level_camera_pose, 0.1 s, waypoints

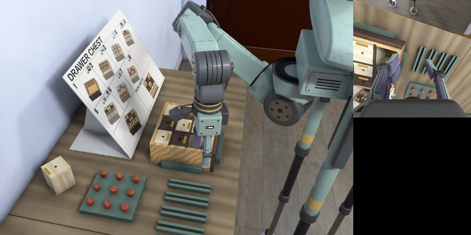R 69 607 578, 0 100 0, 7 0 -100, 60. Base. Camera 720, 0 65 76, 100 0 0
R517652394500600500507500400060 B500500500

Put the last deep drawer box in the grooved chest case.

R499652394500600500520500402066
